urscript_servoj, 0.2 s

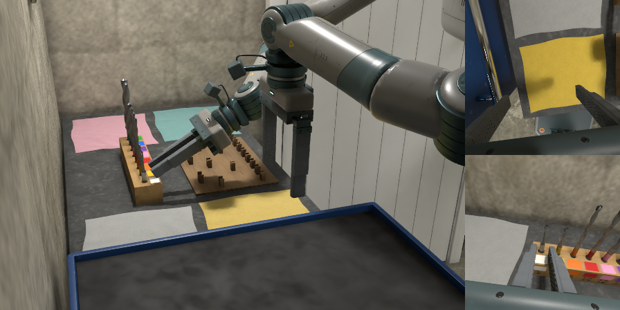R joints 57 11 -91 79 -3 -55 84, 779 63 875, 84 22 -50, 26 -97 1, 23. L joints 54 47 -60 115 69 -101 74, 531 263 954, 0 0 -100, 25 -97 0, 128. Torso joints 816. Camera 656 1120 1378, -4 -91 -41, -100 4 -1
servoj([0.9964, 0.2006, -1.5896, 1.3764, -0.0568, -0.9554, 1.4746]) # right
rq_move(210) # right
servoj([0.9391, 0.8221, -1.0462, 2.0138, 1.2020, -1.7669, 1.2930]) # left
rq_move(0) # left
set_torso([0.816])

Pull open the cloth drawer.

servoj([1.0057, 0.2824, -1.6321, 1.5916, -0.0485, -1.0894, 1.4206]) # right
rq_move(204) # right
